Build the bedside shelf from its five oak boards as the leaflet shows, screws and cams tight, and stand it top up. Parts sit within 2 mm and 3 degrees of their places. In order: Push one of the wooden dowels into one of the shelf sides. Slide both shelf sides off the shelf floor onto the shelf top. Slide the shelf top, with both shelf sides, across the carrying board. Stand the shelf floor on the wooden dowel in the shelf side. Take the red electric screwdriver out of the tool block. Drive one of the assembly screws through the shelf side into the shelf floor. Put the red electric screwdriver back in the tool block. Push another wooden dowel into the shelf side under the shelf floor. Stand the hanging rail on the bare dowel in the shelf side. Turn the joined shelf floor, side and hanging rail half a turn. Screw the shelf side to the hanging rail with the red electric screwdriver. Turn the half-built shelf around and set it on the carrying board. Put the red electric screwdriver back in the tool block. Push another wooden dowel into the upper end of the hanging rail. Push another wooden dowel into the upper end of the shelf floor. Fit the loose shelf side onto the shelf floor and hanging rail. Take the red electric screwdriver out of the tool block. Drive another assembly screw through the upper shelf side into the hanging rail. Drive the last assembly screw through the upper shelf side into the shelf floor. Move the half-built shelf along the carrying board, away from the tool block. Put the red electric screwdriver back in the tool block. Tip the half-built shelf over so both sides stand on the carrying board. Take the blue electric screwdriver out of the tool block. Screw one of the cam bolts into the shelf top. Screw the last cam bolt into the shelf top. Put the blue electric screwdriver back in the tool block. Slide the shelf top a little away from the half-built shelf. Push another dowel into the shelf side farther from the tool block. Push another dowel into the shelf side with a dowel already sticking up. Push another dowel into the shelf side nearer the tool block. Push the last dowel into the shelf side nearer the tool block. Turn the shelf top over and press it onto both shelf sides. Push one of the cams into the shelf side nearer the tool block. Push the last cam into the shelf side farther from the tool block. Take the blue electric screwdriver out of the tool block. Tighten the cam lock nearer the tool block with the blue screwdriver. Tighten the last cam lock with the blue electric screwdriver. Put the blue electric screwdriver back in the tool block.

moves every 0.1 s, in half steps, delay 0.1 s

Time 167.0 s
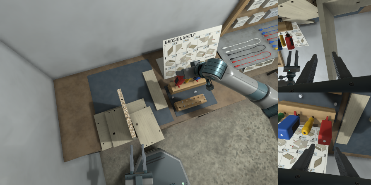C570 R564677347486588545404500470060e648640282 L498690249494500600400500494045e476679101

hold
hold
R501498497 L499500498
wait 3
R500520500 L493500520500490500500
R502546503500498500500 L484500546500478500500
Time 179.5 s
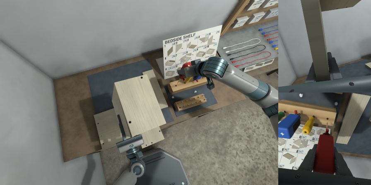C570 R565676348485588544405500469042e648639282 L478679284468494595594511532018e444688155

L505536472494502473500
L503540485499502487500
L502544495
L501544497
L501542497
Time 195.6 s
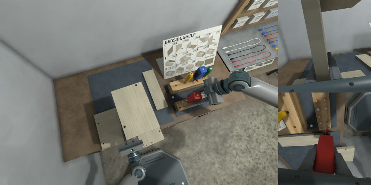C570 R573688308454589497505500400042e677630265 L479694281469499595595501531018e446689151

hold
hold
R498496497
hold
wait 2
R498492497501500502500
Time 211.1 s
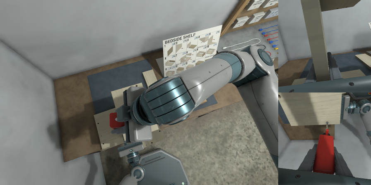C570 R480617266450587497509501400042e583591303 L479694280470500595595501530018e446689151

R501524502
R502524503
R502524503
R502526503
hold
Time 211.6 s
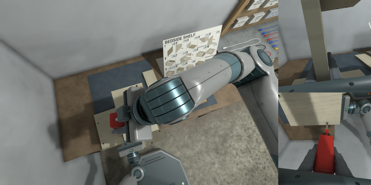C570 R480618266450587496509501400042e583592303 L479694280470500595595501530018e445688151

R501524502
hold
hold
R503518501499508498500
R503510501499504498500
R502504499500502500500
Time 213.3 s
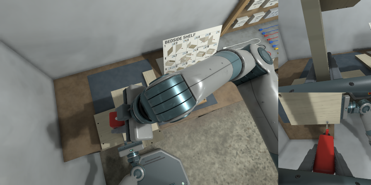C570 R480613266450587496509501400042e583587303 L478694280469500595595500531018e446689150

R547456535505512493500
R578480564508522489500
R601506585508530486500
R612528597508536486500
R613542599508540489500
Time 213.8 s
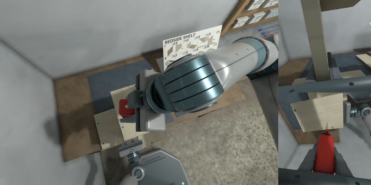C570 R493608278456590507494505400042e596582304 L478694280469500595595500531018e446689150

R607554596504542491500
R600566595502544495500
R590576591498544497500
R585584590497544499500
R581590587498544501500
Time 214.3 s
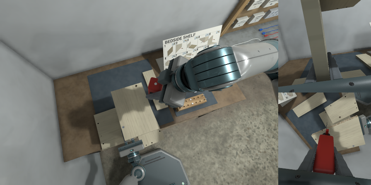C570 R515622299465591521463507407042e617591304 L479694280469500595595501531018e446689150

R578592585498546501500
R578594582499546503500e578558479
R578594582499546503500e570556477
R583592582502544503500e572552473
R586592580504544503500e567552472 L501496497
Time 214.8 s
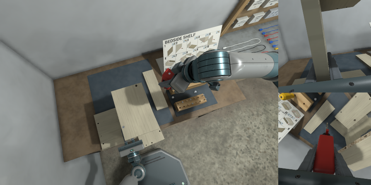C570 R532643319473591530434505425042e634604300 L479694280469500595595501531018e446689150

R588590579504544503500e561550470 L501476497499502498500
R590590578505544504500e558550468 L499454498500502500500
R591588575506544506500e557546466 L499434503498504508500
R590586571507542508500 L498428505500504521500
R587586566505540509500 L500450512495504540500
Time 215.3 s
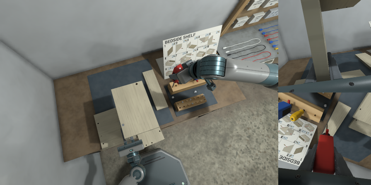C570 R552664337482590540413504451042e648614292 L478688281470503595595505530018e443688152

R579586559505536509500 L498472517488502557500e477490541
R557578539504526507500 L497486523484502569500e475490546
R532566521502514503500 L497490523481502573500e478490547
R510540506 L496492521480502571500e482490545
R502516499 L496490518482502570500e483490544
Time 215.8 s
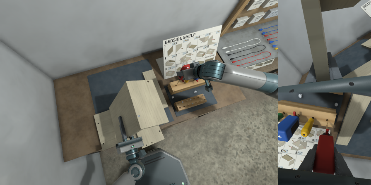C570 R565682348486588546405500470042e654622287 L478685286471504596581555522018e438685161

L497492515484502569500e485490543
L501490513484502569500e487490542
L501490511482500570500e489490541
L503484510482500570500e489488541
L501474506482500570500e488488539
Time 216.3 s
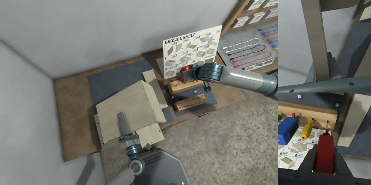C570 R565684348486588546405500470042e654622287 L478685289469505595536593506018e434683170

L504462503484502566500e485486538
L503450498484502566500e484484541
L504442495484500566500e485482543
L505440493484500569500
L507440492482500570500
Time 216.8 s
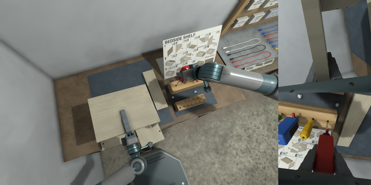C570 R565683348486588546405500470042e654622287 L479677290468505594479597488018e430679179

L509446488482500570500
L510454485482500570500
L510470481482500570500e493486532
L511484478483500572500e492486527
L511504475481500573500e493490520
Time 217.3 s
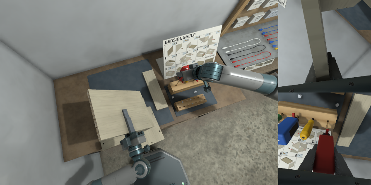C570 R565684348486588546405500470042e654622287 L481669287466504594430566472018e429676186

L511520475481500573500e496494514
L511534475480500571500
L511538475483500567500
L508526482487500546500
L505510488
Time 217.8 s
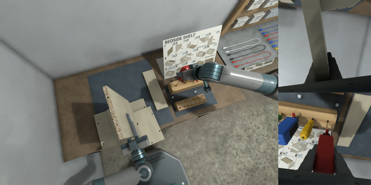C570 R565684348486588546405500470042e654622287 L483675283464500593407514465018e429676187

L502498495
hold
hold
hold
hold
R497494495
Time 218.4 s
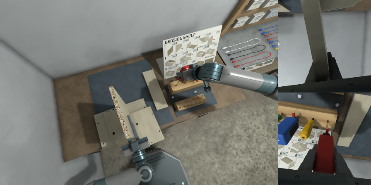C570 R565684348486588546405500470042e654622287 L483677282464501593407509464018e429676187

hold
R497494495
hold
hold
L502512495500502509500
L502532492499502514500
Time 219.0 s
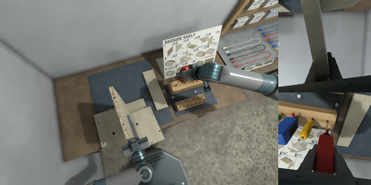C570 R565683348486588546405500470042e654622287 L483677282464501593407509464018e429676187

L502548492499500514500
L499546494e508506498
R500494496 L500544496e507504501
L500540496
L501526497500500504500
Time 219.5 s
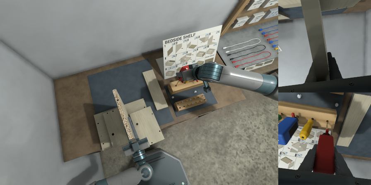C570 R565683348486588546405500470042e654622287 L484688282465500594406503465018e430677185

hold
L500502496
hold
hold
hold
R500510496
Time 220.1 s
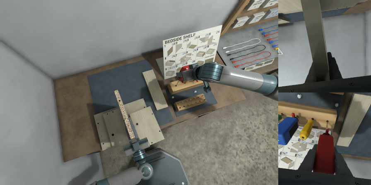C570 R565683348486588546405500470042e654622287 L484690282465500594406500465018e431677186

R500528496
R500546496
R499556494
R498560497
R498560497
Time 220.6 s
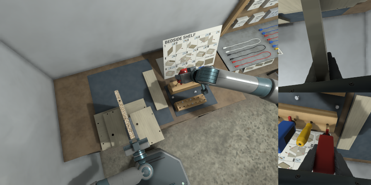C570 R565694348486588546405500470042e653627286 L484690282465500594406500465018e431677186

R498552497
R500540496e494516497
R501522497e497506499
R500510496500500500516
hold
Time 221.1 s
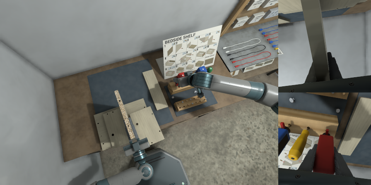C570 R565703348486588546405500470045e652631284 L484690282465500594406500465018e430677186

hold
hold
R499494498
R499474498
R499450498
R499420498
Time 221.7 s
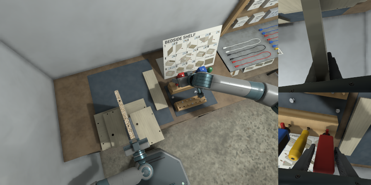C570 R565700348486588546405500470058e652630285 L484690282465500594406500465018e430677186

R499398498
R500386496e509446516 L498500497
R500390488
R509430451501500497500
R519480416504502495500
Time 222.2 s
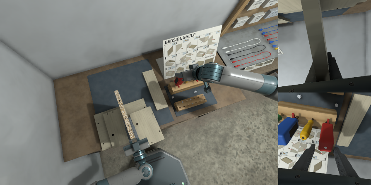C570 R565679347486588546405500470058e655620287 L484690282465500594406500465018e431677185

R527540402510504494500
R528582411519504496460
R523610427525502500460e528568452
R514620435528498505460e522576446
R498612432526494510500e521574444
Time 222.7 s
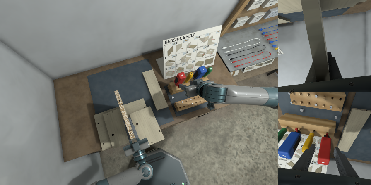C570 R571692329489582556404506473058e662631278 L484690282465500594406500465018e430677185

R484600426524492514500
R478576432518494515500
R478556444512496514468
R485530465
hold
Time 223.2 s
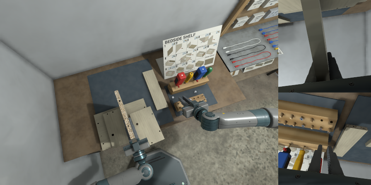C570 R568711315479572567405501470016e664644268 L484690282465500594406500465018e430677186

R494502494501500502500
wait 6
R500498500
hold
hold
hold
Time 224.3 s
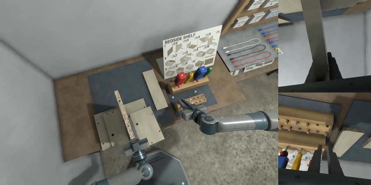C570 R567712315478571567405500469016e664645267 L484690282465500594406500465018e430677186

R499518498
R501538497502500499500
R501552497
R501548497
R501540497e493514495
R501532497e493508499
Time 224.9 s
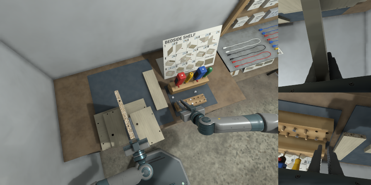C570 R568720315479570568405500469016e663649265 L484690282465500594406500465018e430677186

R498520497
hold
hold
hold
R499498498500500500484
hold
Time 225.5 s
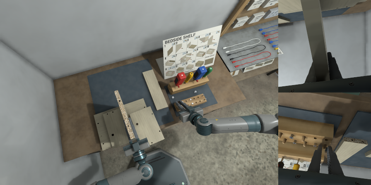C570 R568724315479570568405500469016e662650265 L484690282465500594406500465018e430677186

hold
hold
hold
hold
R499478498
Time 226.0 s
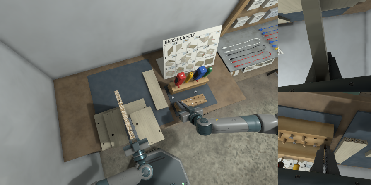C570 R568724315479570568405500469006e662650265 L484690282465500594406500465018e430677186

R499458498
R499434498
R501424497
R501426497
R499436498e507470517
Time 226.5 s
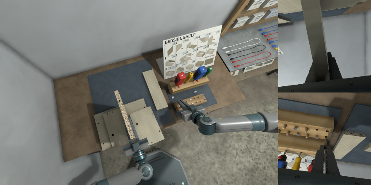C570 R568713315478570568405500469006e665645267 L484690282465500594406500465018e430677186

R498460497
hold
R499494498
hold
hold
hold
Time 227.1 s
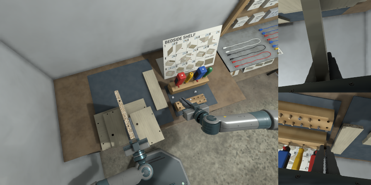C570 R568707315479570568405500469006e665642269 L484690282465500594406500465018e430677185

hold
L501500497
L504500495 B502501500
L507500492 B503503500
L509500492 B504504500
L510500490 B505504500
L514500488 B507505500
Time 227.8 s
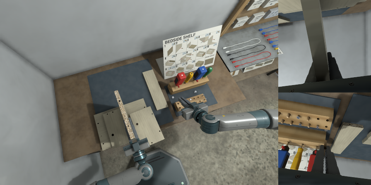C570 R566707316479570568405500469006e663642270 L484690281465499594406500465018e430678186

L515500487 B507506500
L518500487 B508507500
L519500485 B509507500
L522500483 B510508500
L525500484 B510509500
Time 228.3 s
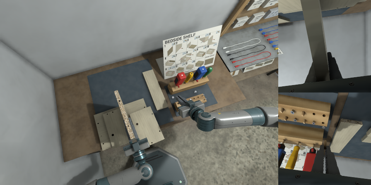C570 R561707319478570568405500469006e658642273 L484690282465499594406500465018e429681189

L527500483 B511509500
L526500481 B512509500
L528500480e522512502 B512510500
L530500481e523512503 B512511500
L530500481 B513511500
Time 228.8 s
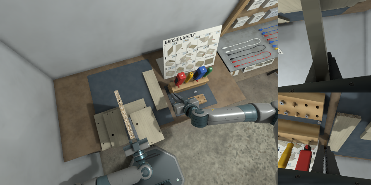C570 R554707323478570568405500469006e651643277 L484690282465499594406500465018e427684192

L529500479 B513510500
L529500479 B513510500
L532500480 B513511500
L532500480 B513511500
L530500481 B513511500
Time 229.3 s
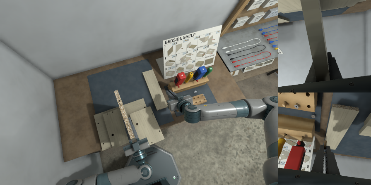C570 R546707328478570568405500469006e644643282 L484690282464499593407500464018e426687196

L530500481 B513510500
L529500482 B512510500
L527500483e523510501 B512509500
L527500483e522508502 B511509499
L526500485 B510509500
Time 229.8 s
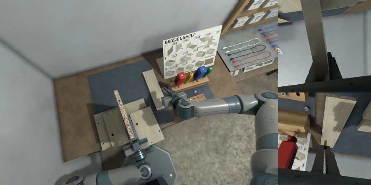C570 R540707333479570568405500470006e637643287 L484690282464499593407500464018e425690200

L524500486 B510508500
L522500485 B509507500
L521502488 B508506500
L519500489 B507506500
L517502490 B506505500
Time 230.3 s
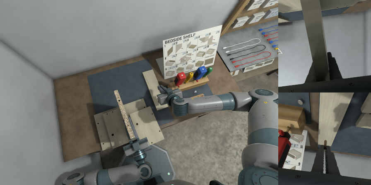C570 R534707336479570568405500469006e632643290 L484690282464499593407500464018e425692201

L514502492 B505504500
L512502493 B504503500
R501498497 L509502495 B503503500
L508502498
hold
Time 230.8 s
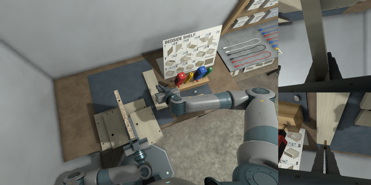C570 R532707337479570568405500469006e629643291 L484690282464499593407500464018e425693202

hold
hold
L501494497502500499500
hold
hold
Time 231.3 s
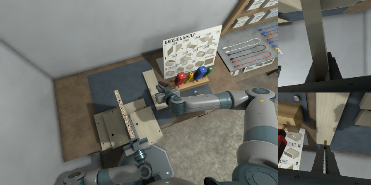C570 R532707337479571568405500469006e630643291 L484690282464499593407500464018e425693202

hold
hold
R479496496506488503500
R456496495514474504500
R426496496522458506500
R404496492528446509500e495508498
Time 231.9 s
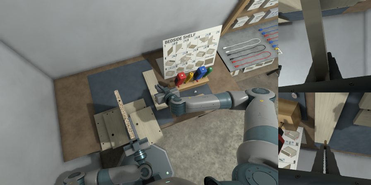C570 R528706337471567568408501461006e630643291 L484690282464498593407500464018e425693202

R389494487531436510500e492506502
R380490478532432512500e488504507
R376486471527428512500
R376484467524428514500
R381482464517426513500
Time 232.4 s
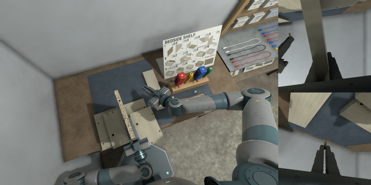C570 R503705334435549559436507424006e626645292 L484690282464499593407500464018e425693202

R391482465513424511500
R401484471510424506500
R414490477512424500500
R428498486513424495500
R440506490514424488500
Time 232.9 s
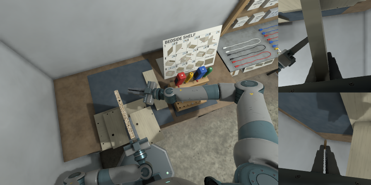C570 R481702328410540519486514402006e615638304 L484690282464499593407500464018e425693202

R450512493515426482500e392426586
R457516492517428477500
R464522488518430474500
R464526481517430472500
R465528471516430471500
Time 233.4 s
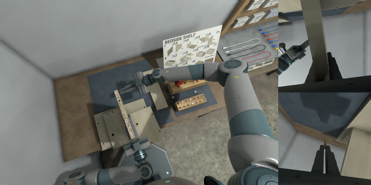C570 R471706327416550479536523410006e596626318 L484690282464499593407500464018e425693202

R466530460513430470500
R463532443510432469500
R461532428506432469500
R458530409502432471500
R458528397497434474500
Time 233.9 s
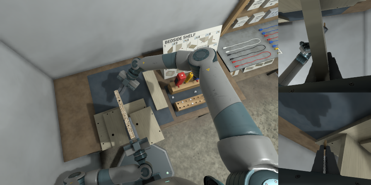C570 R463713316454569445584514448006e555619323 L484690282464499593407500464018e425693202

R464522403494446478500
R471516420495460482500
R483508450497476490500
R495502475
hold
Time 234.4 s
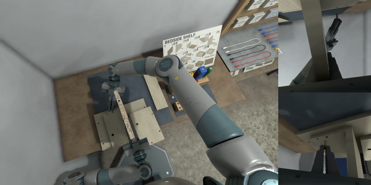C570 R456718299484571432598501478006e532622316 L484690282464498593407501464018e425693202

hold
hold
hold
hold
hold
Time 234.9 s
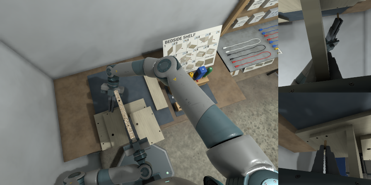C570 R456718299485571432598501479006e532622317 L484690282464498593407501464018e425693202

R503498496
hold
hold
hold
R503512496499500498500
R502526495
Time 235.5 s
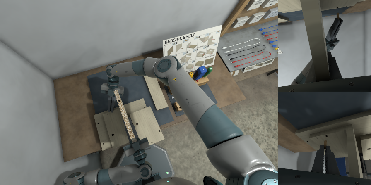C570 R456718299485571432598501479006e532623316 L484690282464498593407501464018e425693202

R502532492
R502530495
R502524495502500499500
R502522495
R501524493503500498500
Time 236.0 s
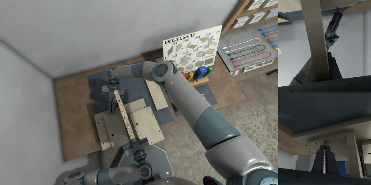C570 R456724298486571431598499479006e529628314 L484690282464499593407500464018e425693202

R501528493
R501524493
hold
R501518493504500500500
hold
